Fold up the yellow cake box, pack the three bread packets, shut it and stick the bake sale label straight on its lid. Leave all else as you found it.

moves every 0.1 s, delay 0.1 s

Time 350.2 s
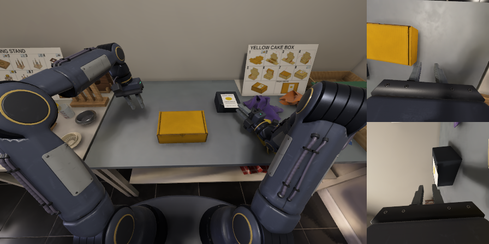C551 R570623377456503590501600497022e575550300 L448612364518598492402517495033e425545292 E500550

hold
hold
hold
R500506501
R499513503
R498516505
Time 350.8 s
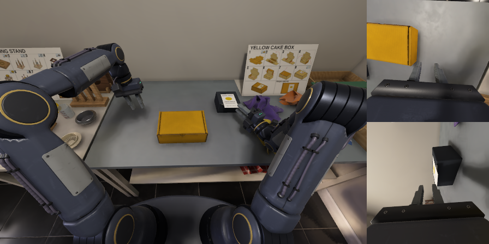C551 R569624378456503590501600497022e575551301 L448612364518598492402517495033e425545292 E500550

R498515506
R499510509
R499504514
R499501517
R499500516
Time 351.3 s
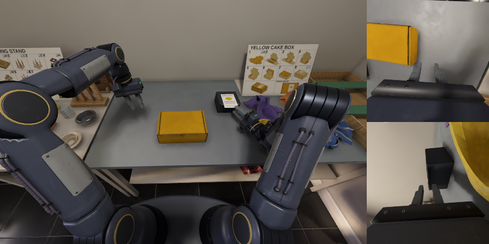C551 R569630383456503590501600498022e575556308 L448612364518598492402517495033e425545292 E500550

R500500509
hold
R500499499
R500499499500500500478
hold
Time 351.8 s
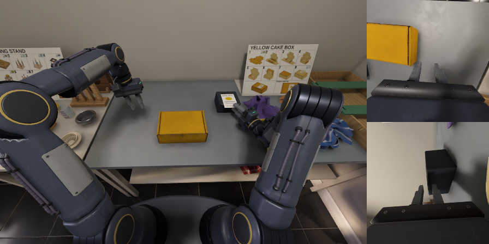C551 R569631387456503590501600497022e574558310 L448612364518598492402517495033e425545292 E500550

hold
hold
hold
hold
R500499499
R500494499
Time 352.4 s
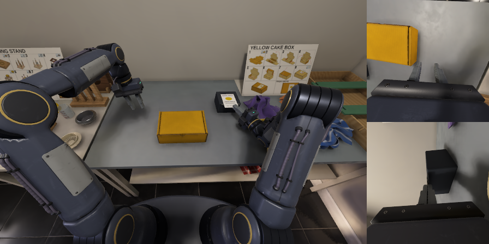C551 R569630387456502590501600498000e574558310 L448612364518598492402517495033e425545292 E500550

R500487498
R500474495
R500466492
R500475494
R500490497
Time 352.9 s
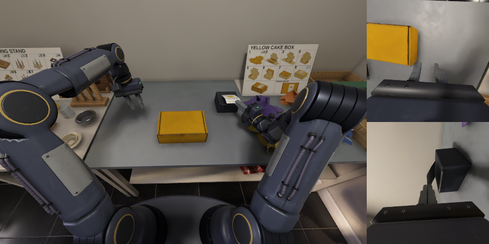C551 R569620385456503590501600498000e574551302 L448612364518598492402517495033e425545292 E500550

L500500500
hold
R498497496
R491487482499500499500
R482477468
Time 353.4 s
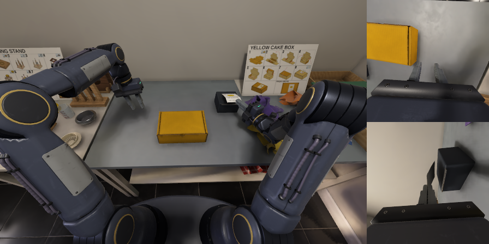C551 R568618384456503590501600497000e573549299 L448612364518598492402517495033e425545292 E500550

R472475462499500499500
R464483466
R456491472499499499500
R451497476498499499500
R448499477e491493484
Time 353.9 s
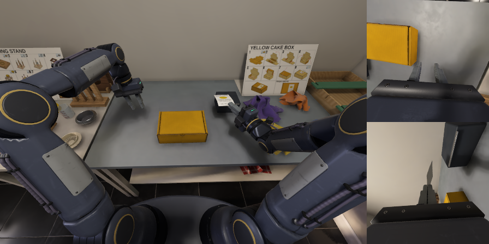C551 R551610368456506590503600495000e573538278 L448612364518598492402517495033e425545292 E500550

R447500477499499500500e489494489 L503500500
R448500478499499500500e488496494 L520502502500500503500
R449501478498499499500e486497497 L540504505500501506500
R450505478 L550505507500501508500
R451511477 L552505507500501508500
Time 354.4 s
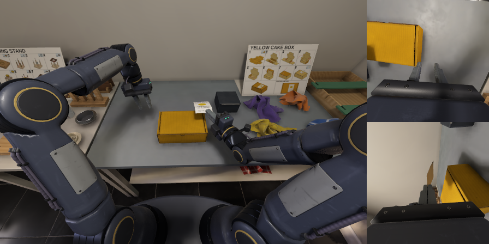C551 R523610356455509589504600492000e567535272 L459613366512599491401512496033e429545295 E500550

R458518480499500500500 L549505507500501508500
R466522483 L546505506500501507500
R479517489 L531503503501501505500
hold
L500499499
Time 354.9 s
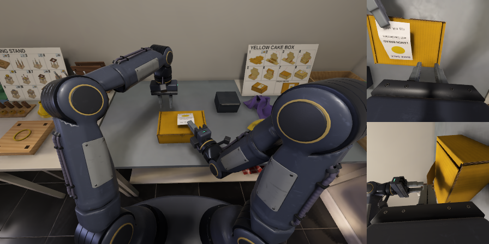C551 R506619348455510589505599491000e548537284 L480616369500600491400500497033e445549304 E500550

hold
R500501500 L503500500
R500506500 L517501500
R501513499 L532504500
R502517499 L539508501
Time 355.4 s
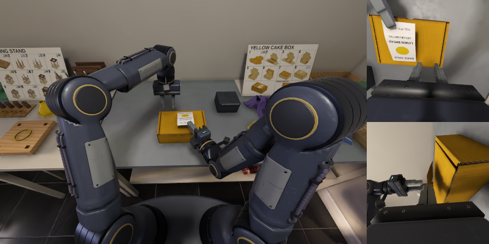C551 R506621348455510589505599491000e547538285 L484616369500600491400500497033e446549305 E500550

R501516499 L539511500
R500510499 L535517499
L530522498
R500500499500501500500 L518521498
L506516498
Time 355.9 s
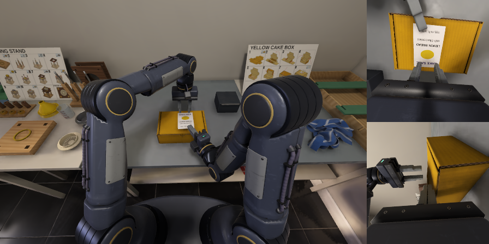C551 R506626348455510589504599491000e540542294 L502625369500600491400500497033e457554311 E500550

L500513499
L499512499
L500508499
R500499499500500500514 L499505499
hold
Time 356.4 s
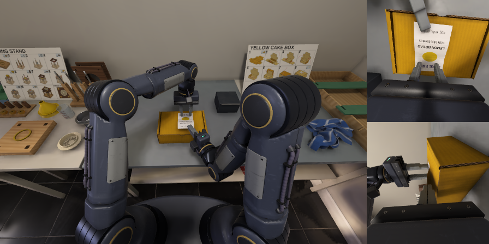C551 R506626349456510589504599491000e540543294 L503630369501600492400500497033e458555312 E500550

hold
hold
R500501499500500499500 L499504499499500500500
hold
hold
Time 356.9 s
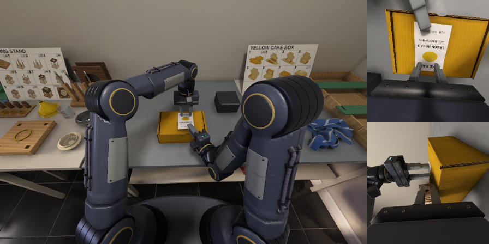C551 R506626349456510589504600491014e540542294 L503630369500600492400500497033e458555312 E500550

hold
R502500493500493500500
R503499486500487500500
R505499481500484500500
R508498483500484499500
R522496490500489499500
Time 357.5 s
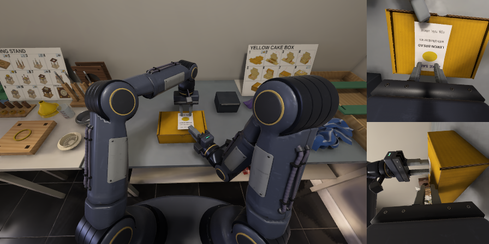C551 R507626344443510582505600492014e547542294 L503630369500600492400500497033e458555312 E500550

R534496497500496500500
R527497499
hold
hold
hold
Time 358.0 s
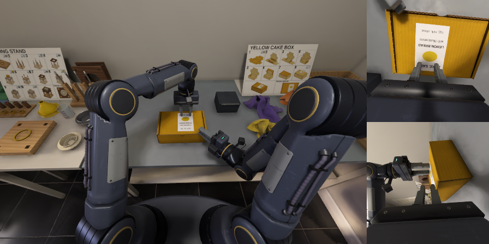C551 R518624342436510576507600492014e560541291 L503630369500600491400500497033e458555312 E500550

R519494503500500500540 L499496497
R538489506500500500540 L499489492
R545483510500500500540 L501488479
R541479513500500500534 L501495470
R539476518 L500507475
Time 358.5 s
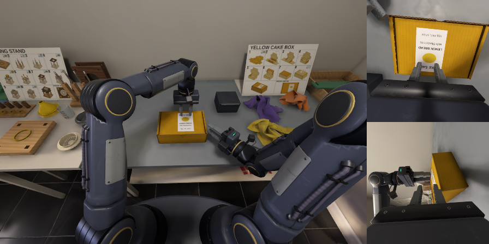C551 R530620344436510576506600492036e568538281 L503627366500600491400500497033e457553309 E500550

R535476519 L499515488
R521485513 L499512497
L499503499
L500495496
L500488491
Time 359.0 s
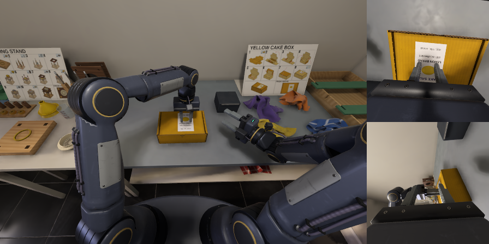C551 R544612352436510576506599492055e574537271 L503630360500600492400500497033e455550306 E500550

L500488480
L500495471
L500508477
L500516489
L499513496
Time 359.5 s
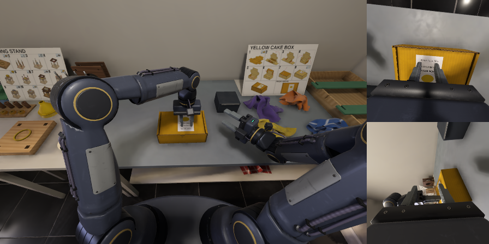C551 R544612352436510576506600492055e574537271 L503628350500600491400500497033e453546301 E500550

L499501499500500500522
L497485499500500498500
L491467498502500496500
L477463498503499495500
L463475497502499495500
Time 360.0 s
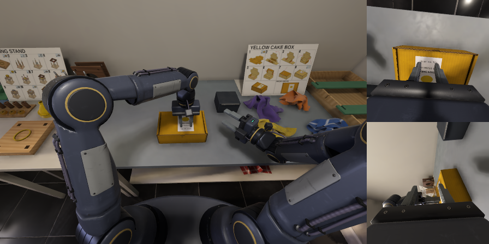C551 R544612351436510576506599492055e574537271 L502624349503600493400503497041e450544297 E500550

L453483498502500495500
L449485497503500495500
L450486497502500496500
R500499499 L450487497502500496500
L449487497502500496500
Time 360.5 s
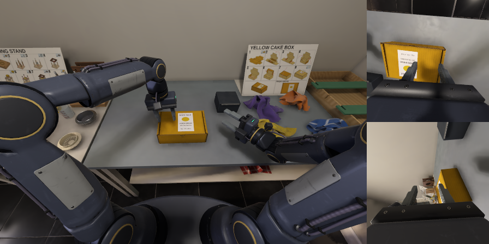C551 R544612352436510576506600492055e574537271 L479614348512599497401512497055e433539284 E500550

L452487497502500496500
L471492498
L488497499501500499500
hold
hold
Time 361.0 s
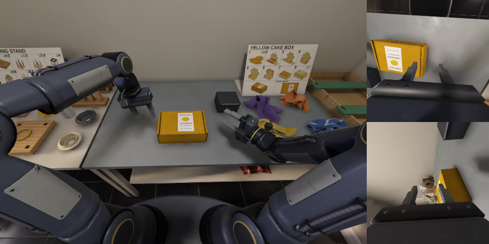C551 R544612352436510576506599492055e574537271 L461610348518598500402518497055e426538275 E500550

hold
hold
hold
hold
L500499499
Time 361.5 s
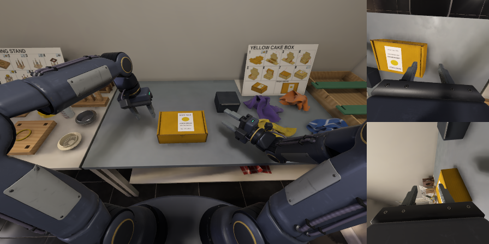C551 R544612352436510576506599492055e574537271 L461610348518598500402518497055e426538274 E500550

hold
hold
hold
hold
hold
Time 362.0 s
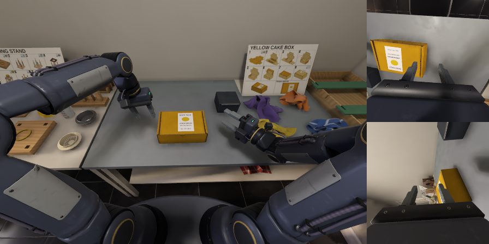C551 R544612352436510576506599492055e574537271 L461610348518598500402518498055e426538274 E500550

done
